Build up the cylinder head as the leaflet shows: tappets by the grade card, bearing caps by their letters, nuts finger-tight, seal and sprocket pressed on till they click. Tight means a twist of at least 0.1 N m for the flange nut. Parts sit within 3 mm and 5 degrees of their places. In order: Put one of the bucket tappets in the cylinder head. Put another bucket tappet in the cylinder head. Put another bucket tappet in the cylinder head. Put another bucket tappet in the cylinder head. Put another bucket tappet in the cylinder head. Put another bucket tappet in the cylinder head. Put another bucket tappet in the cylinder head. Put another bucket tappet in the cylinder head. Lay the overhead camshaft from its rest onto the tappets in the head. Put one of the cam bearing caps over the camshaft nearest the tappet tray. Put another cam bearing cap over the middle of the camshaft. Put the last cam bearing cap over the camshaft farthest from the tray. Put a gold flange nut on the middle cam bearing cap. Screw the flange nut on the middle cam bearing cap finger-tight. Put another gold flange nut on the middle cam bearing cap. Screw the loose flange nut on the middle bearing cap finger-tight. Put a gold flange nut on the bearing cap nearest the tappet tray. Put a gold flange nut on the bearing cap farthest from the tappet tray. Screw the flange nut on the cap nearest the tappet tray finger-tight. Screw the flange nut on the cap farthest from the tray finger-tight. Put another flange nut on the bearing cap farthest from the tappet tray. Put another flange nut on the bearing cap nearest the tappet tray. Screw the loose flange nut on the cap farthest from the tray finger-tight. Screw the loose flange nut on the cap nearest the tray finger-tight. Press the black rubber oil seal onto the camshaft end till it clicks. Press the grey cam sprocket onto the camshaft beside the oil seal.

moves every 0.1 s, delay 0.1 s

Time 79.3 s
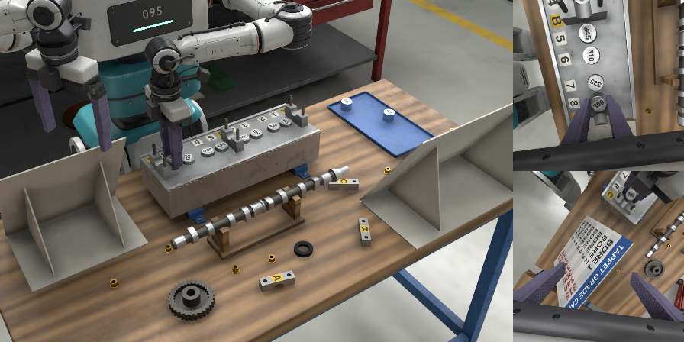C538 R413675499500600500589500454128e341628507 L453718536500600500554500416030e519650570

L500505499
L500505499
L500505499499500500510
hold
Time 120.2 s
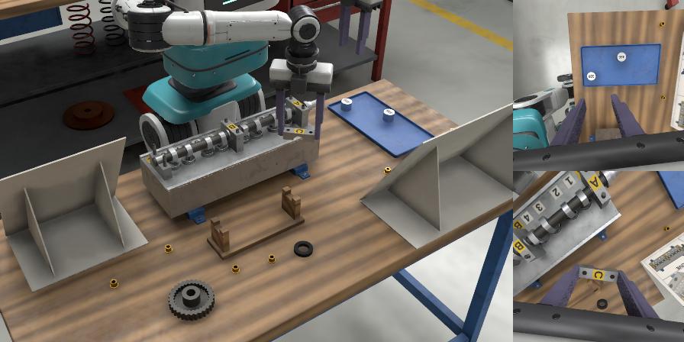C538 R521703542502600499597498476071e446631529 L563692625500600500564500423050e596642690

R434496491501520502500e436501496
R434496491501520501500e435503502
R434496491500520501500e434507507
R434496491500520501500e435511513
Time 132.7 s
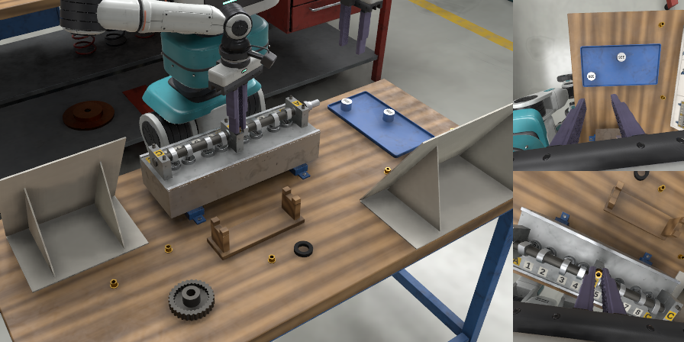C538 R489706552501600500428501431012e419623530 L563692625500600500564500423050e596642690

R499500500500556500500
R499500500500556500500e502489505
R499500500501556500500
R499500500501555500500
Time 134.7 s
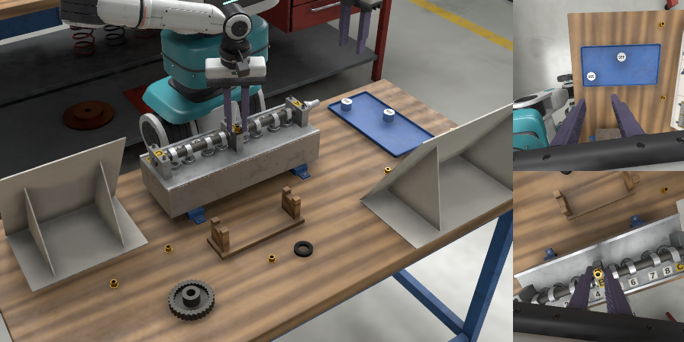C538 R489706552500600500402500482023e419621531 L563692625500600500564500423050e596642690

R500500500500444500500
R500500500500444500500e499508497
R500500500500444500500
R500500500500444500500
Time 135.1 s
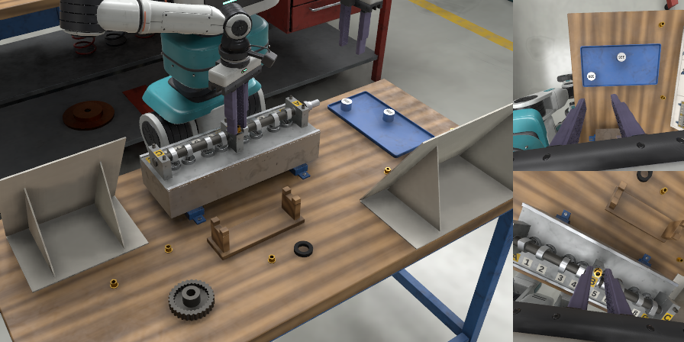C538 R489706552500600500448500415023e419623529 L563692625500600500564500423050e596642690

R500500500500445500500e499506498
R500500500500444500500
R500500500500444500500
R500501500500444500500e499507498
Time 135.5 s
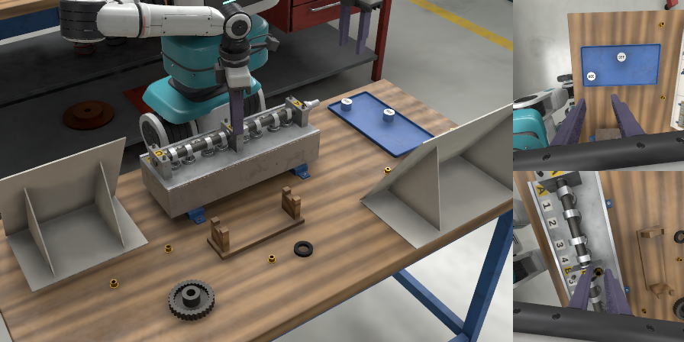C538 R489706552500600500529500404023e418627528 L563692625500600500564500423050e596642690

R500500500500444500500
R500500500500444501500
R500500500500445500500e501504499
R500500500500445500500
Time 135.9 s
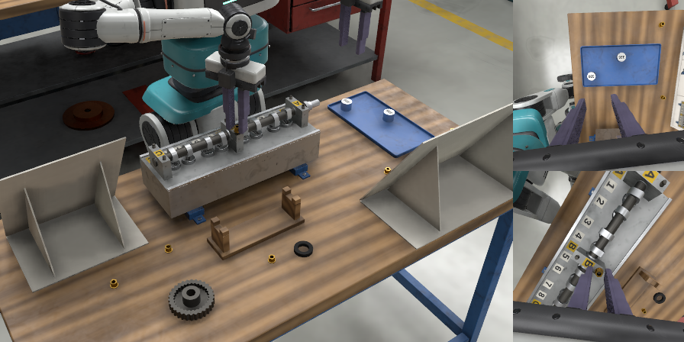C538 R489706552500600500591500458023e418630527 L563692625500600500564500423050e596642690

R500500500499444500500
R500500500499444500500e501505499
R500500500500444500500
R500500500500445500500
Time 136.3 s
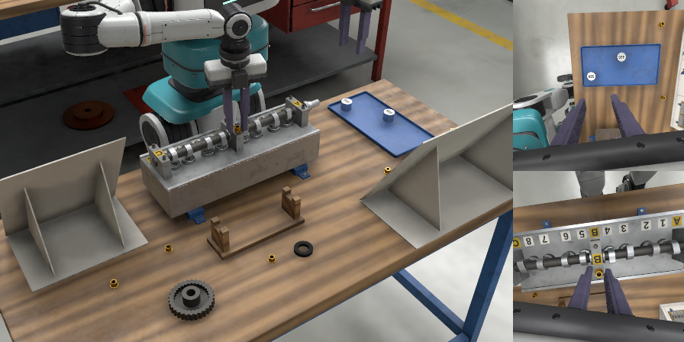C538 R489706552500600500592500539023e418632527 L563692625500600500564500423050e596642690

R500500500500451501500e502502499
R500500500500459501477
R500500500500476500500
hold
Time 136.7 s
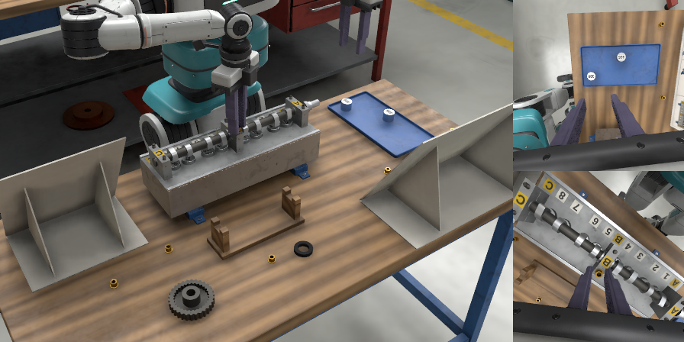C538 R489706552500600500542500591023e418634526 L563692625500600500564500423050e596642690

hold
hold
hold
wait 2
R500500499499517500500
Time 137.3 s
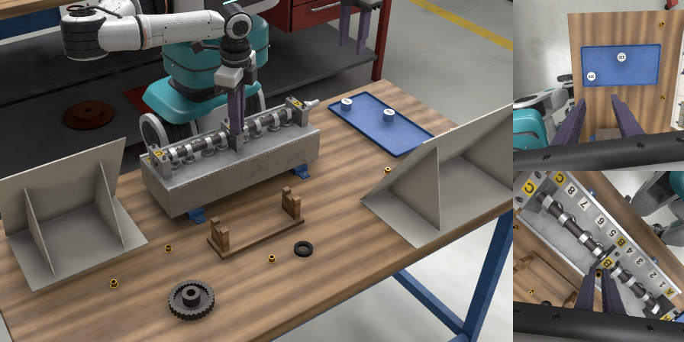C538 R489706552500600500536499593012e418634526 L563692625500600500564500423050e596642690

R500500499500535500500
R500500499500546500500e499495501
R499500499500553500500
R499500499500556500500e500493502
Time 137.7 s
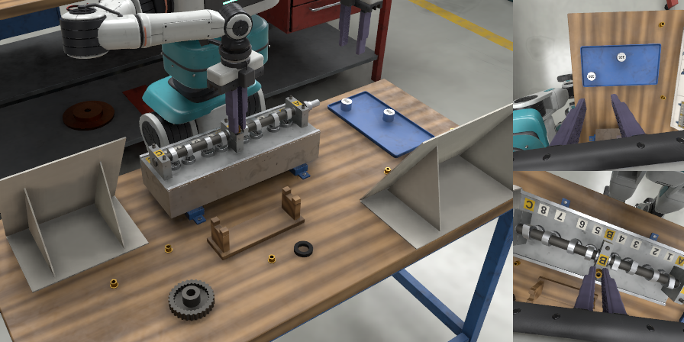C538 R489706553500600500578500563012e418633527 L563692625500600500564500423050e596642690

R499500499500557500500
R499500499500557500500
R499500499500557500500e501492503
R499500499500557501500
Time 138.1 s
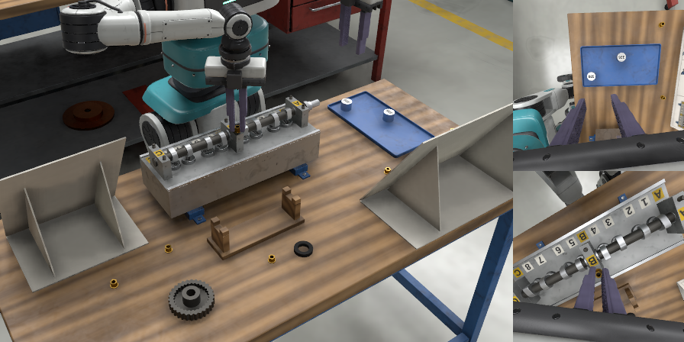C538 R489706553501600500599499483012e418631527 L563692625500600500564500423050e596642690

R499500499500557501500
R499500499500557500500
R498500499500556500500e500492503
R498500499500556500500
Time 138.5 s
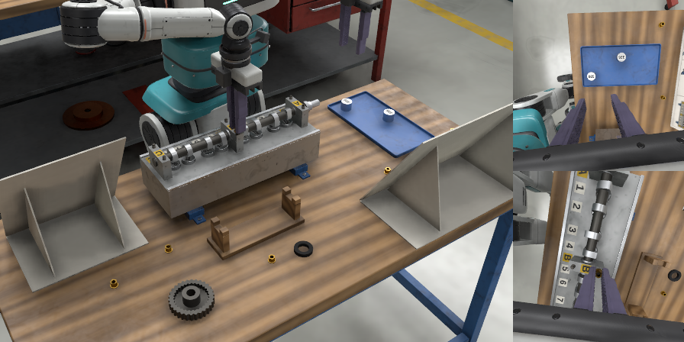C538 R489706552501600500553500415012e418629528 L563692625500600500564500423050e596642690

R498500499500557501500
R498500499500557501500e502491503
R498500499500557501500
R498500500500557500500
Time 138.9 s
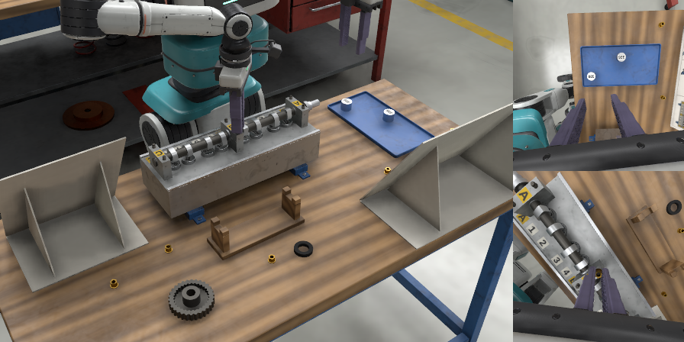C538 R489706552501600500472500404012e419625529 L563692625500600500564500423050e596642690

R498500500500557500500e501491504
R498500500500557501500
R498500500500557501500
R498500500500556500500
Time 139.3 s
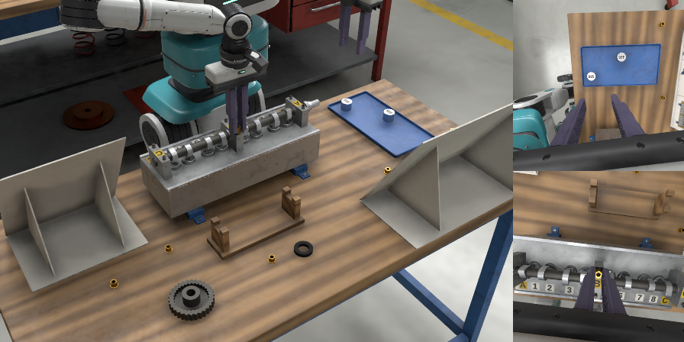C538 R489707552501600500410500457012e419622530 L563692625500600500564500423050e596642690

R499500500501556500500e502489505
R499500500501557501500
R499500500500556501500
R499500500500549500500
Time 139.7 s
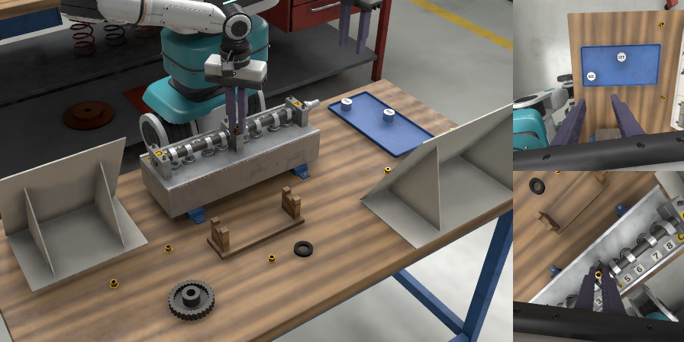C538 R489707552500600500408500540012e419618532 L563692625500600500564500423050e596642690

R499500500500540500511
R499500500500524500500
hold
hold
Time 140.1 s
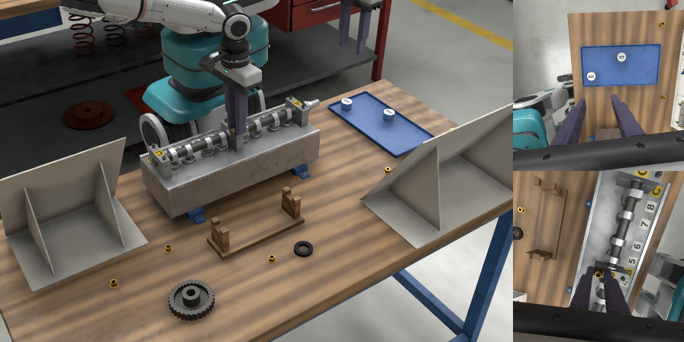C538 R489707552501600500437500578023e420615533 L563692625500600500564500423050e596642690

R500500500500497501500
R501500500500483501500e502500500
R501500500500467500500
R500500500500455500500
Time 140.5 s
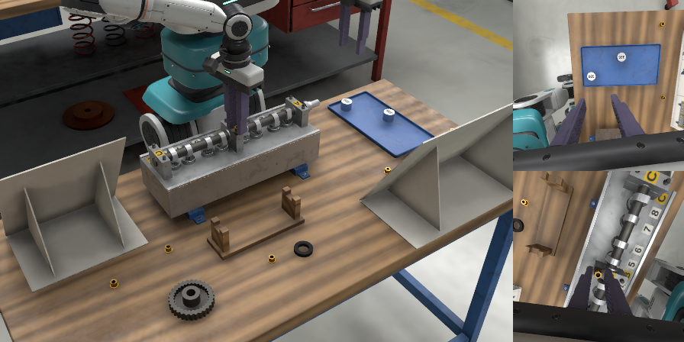C538 R489707552500600500425500566023e420615533 L563692625500600500564500423050e596642690

R500500500500448500500
R500501500500445500500e498508496
R500500500500444500500
R500500500500444500500
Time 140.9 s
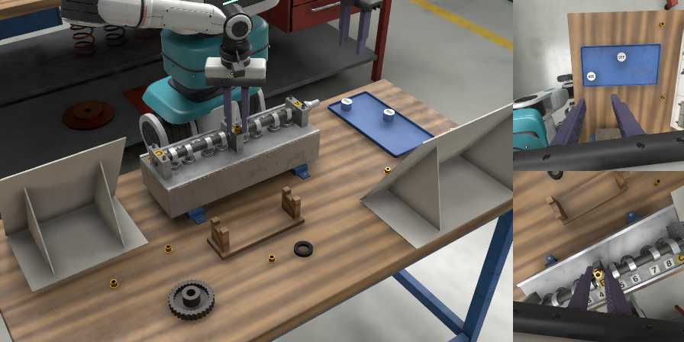C538 R489707552500600500400500494023e419619531 L563692625500600500564500423050e596642690

R500500500500444500500e498506497
R500500500500444500500
R500500500500444500500
R500501500500444500500
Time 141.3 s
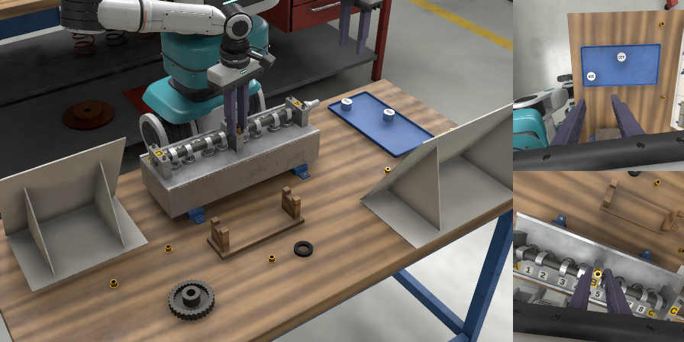C538 R489707552500600500438500421023e419623530 L563692625500600500564500423050e596642690

R500500500500444500500e499506498
R500500500500444500500
R500500500500444500500
R500500500500444500500e499506498
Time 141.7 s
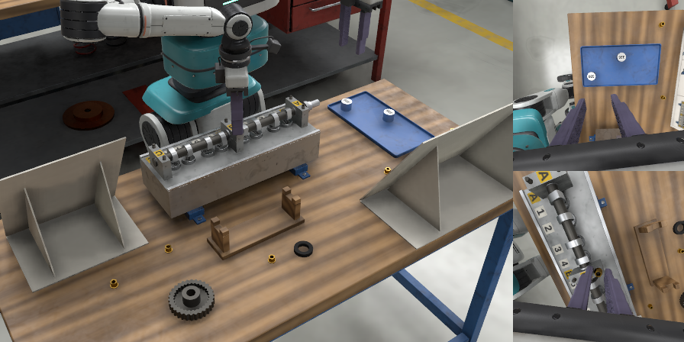C538 R489707552500600500518500402023e419626529 L563692625500600500564500423050e596642690

R500500500500445500500
R500500500500445500500
R500500500500444500500e499506498
R500500500500444500500
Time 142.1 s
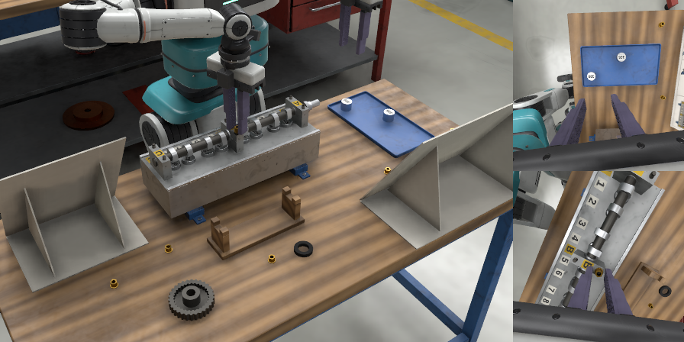C538 R489707552500600500585500447023e418629528 L563692625500600500564500423050e596642690

R500500500500444500500
R500500500500444501500e501505498
R500500500499444500500
R500500500499444500500e501504499
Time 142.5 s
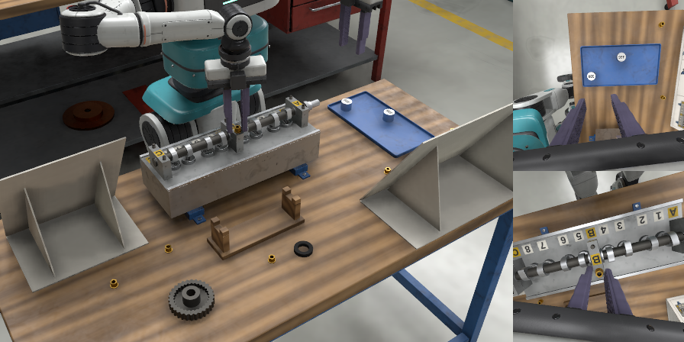C538 R489707552500600500596500529023e418632527 L563692625500600500564500423050e596642690

R500500500500445500500
R500500500500451501500e501502499
R500501500500460500477
R500500500500476500500
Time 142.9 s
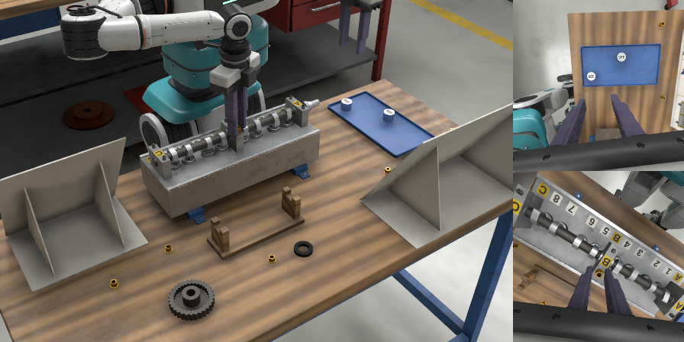C538 R489707552500600500549500587023e418634526 L563692625500600500564500423050e596642690

hold
hold
hold
hold
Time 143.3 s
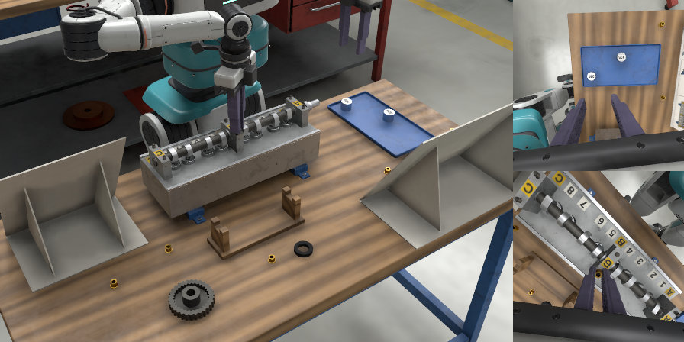C538 R489707552500600500536500593012e418634526 L563692625500600500564500423050e596642690

hold
hold
R500500499499517500500
R500500499499535500500
R500500499500546500500e500493502
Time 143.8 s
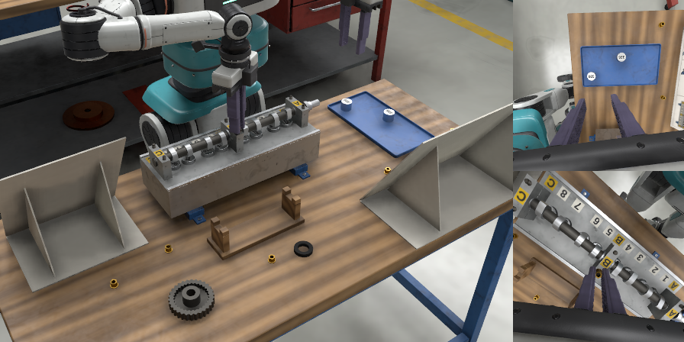C538 R489707552500600500551500586012e418634526 L563692625500600500564500423050e596642690

R500500499500553500500
R500500499500556500500
R499500499500557500500e500493502
R499500499500557500500
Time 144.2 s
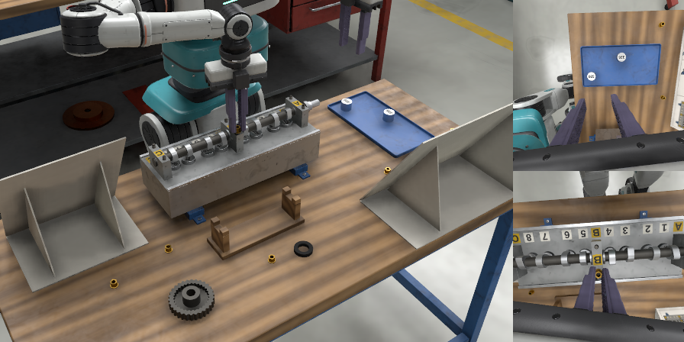C538 R489707553500600500597500525012e418632527 L563692625500600500564500423050e596642690

R499500498500557500500
R499500498500557500500
R499500498500557500500e499493502
R498500499500557500500
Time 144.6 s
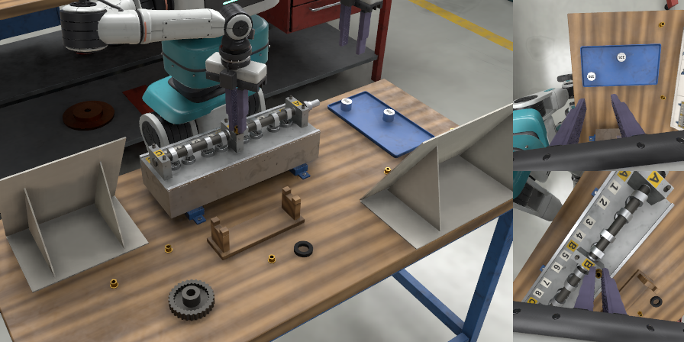C538 R489707553501600500583500444012e418630527 L563692625500600500564500423050e596642690

R498500499500557501500e501491503
R498500499500557501500
R498500499500557501500
R498500499500557501500e501492502
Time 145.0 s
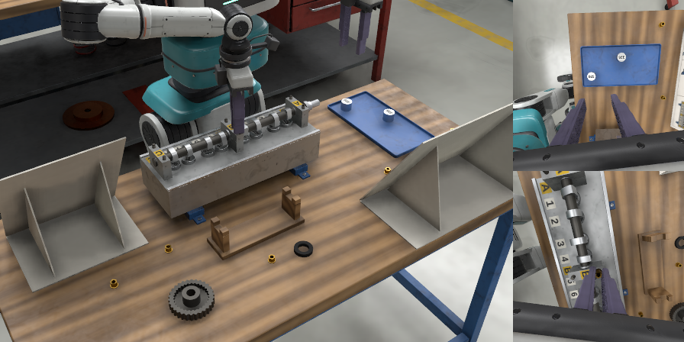C538 R489707552501600500514500401012e418627528 L563692625500600500564500423050e596642690

R498500499500557500500
R498500500500556500500
R498500500500556501500e501491503
R498500500500557501500
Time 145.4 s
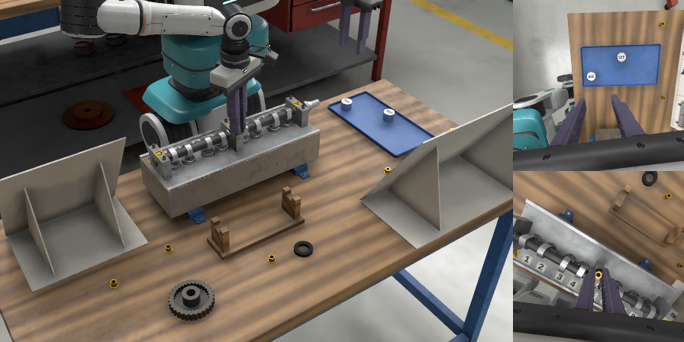C538 R489707552501600500436500424012e418624529 L563692625500600500564500423050e596642690

R498500500500557501500
R498500500501557500500e501490505
R498500500501557500500
R499500500500557501500
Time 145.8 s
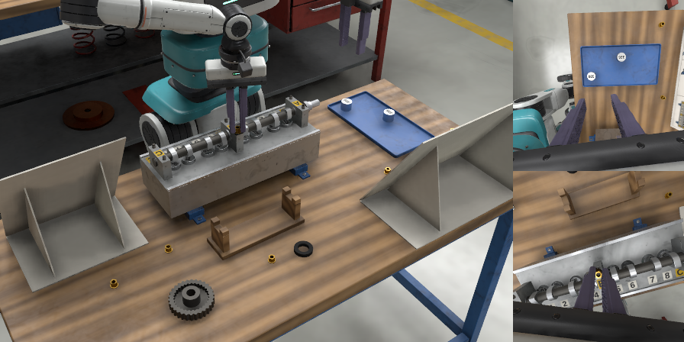C538 R489707552501600500400501498012e419620531 L563692625500600500564500423050e596642690

R499500500500555501500
R499500500500550500500e502490505
R499500500500541500511
R499500500500524500500
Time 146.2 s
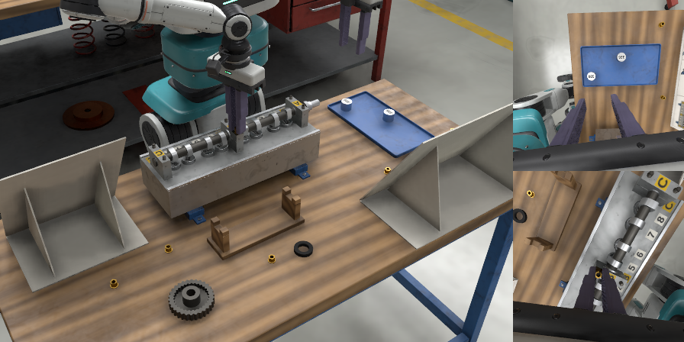C538 R489707552500600500427500569012e420616533 L563692625500600500564500423050e596642690

hold
hold
R500500500
hold
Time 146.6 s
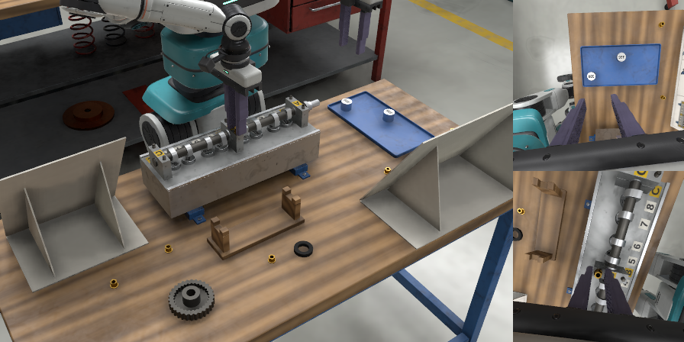C538 R488707552500600500437500578023e420615533 L563692625500600500564500423050e596642690

R500500500500497500500
R500500500500483500500
R500500500500467500500
R500500500500455500500
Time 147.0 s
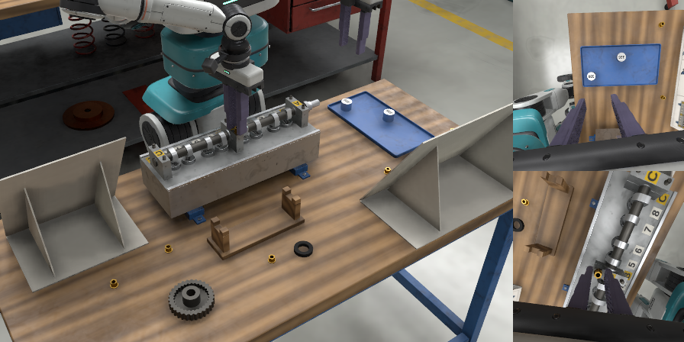C538 R488707552500600500424500565023e420616533 L563692625500600500564500423050e596642690

R500500500500448500500e500507497
R501500500500445500500
R501500500500444500500
R500500500500444500500
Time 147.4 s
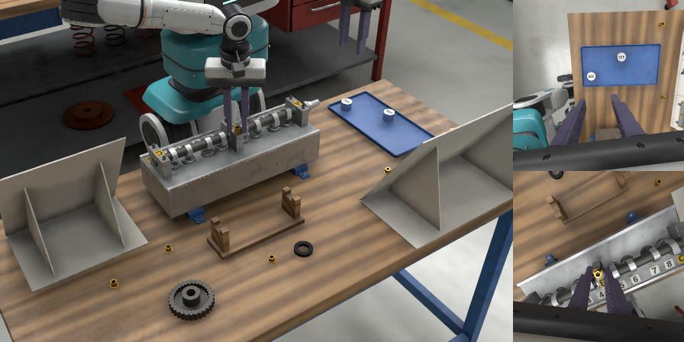C538 R489707552500600500400500493023e419619531 L563692625500600500564500423050e596642690

R500500500500444500500e498507497
R499500500500444500500
R500500500500444500500
R500501500500444500500e500506498
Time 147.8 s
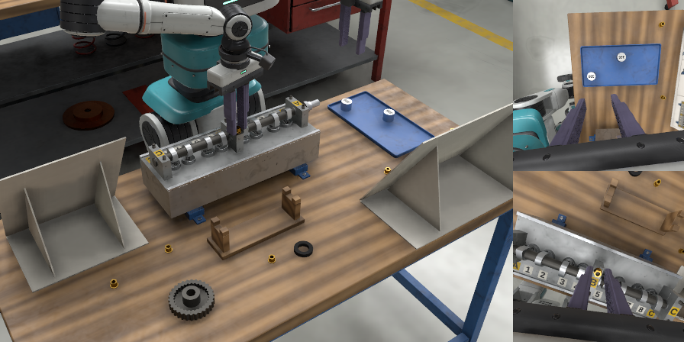C538 R489707552500600500439500421023e419623530 L563692625500600500564500423050e596642690

R500500500500445500500
R500500500500445500500
R500500500500444500500e499505498
R500500500500444500500
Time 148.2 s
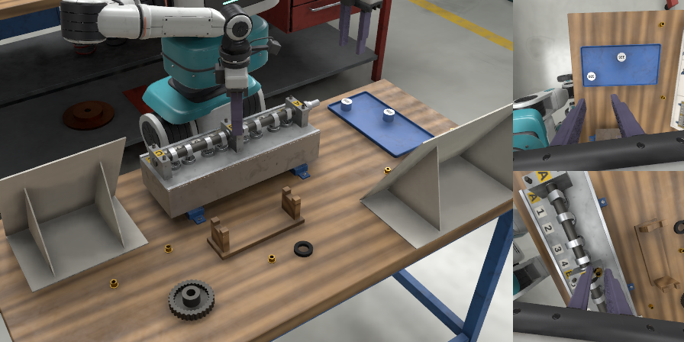C538 R488707552500600500518500402023e418627528 L563692625500600500564500423050e596642690

R500500500500444500500
R500501500500444500500
R500500500500444500500e500504499
R500500500500444500500
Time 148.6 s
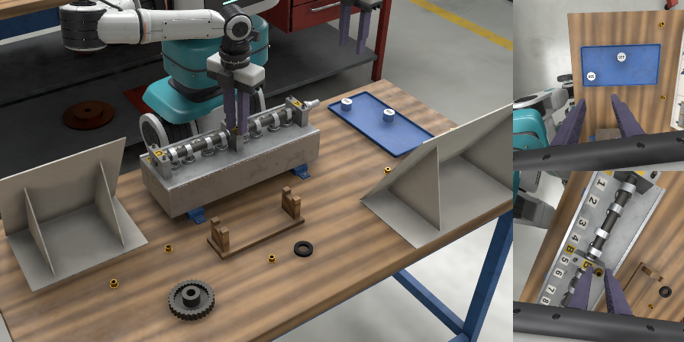C538 R489707552500600500585500448023e418630527 L563692625500600500564500423050e596642690

R500500500500444500500
R500500500500444500500e502505499
R500500500500445500500
R500500500500445500500
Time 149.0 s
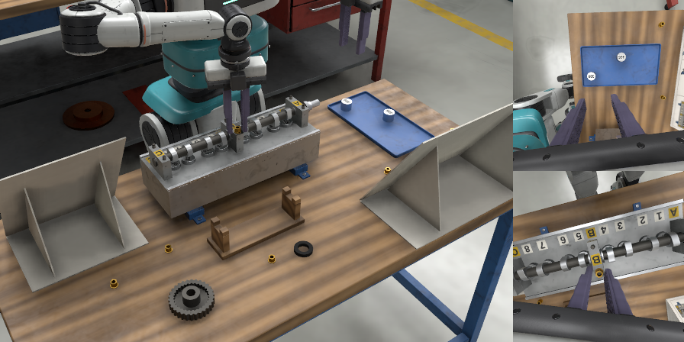C538 R489707552500600500596500529023e418632527 L563692625500600500564500423050e596642690

R500500500499445500500e501504499
R500500500499450500500
R500500500500459500477
R500500500500477500500
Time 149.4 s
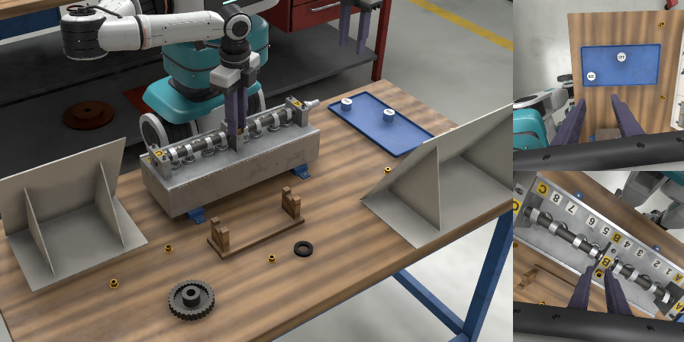C538 R489707552500600500548500588023e418634526 L563692625500600500564500423050e596642690

R500500500500492500500
hold
hold
hold
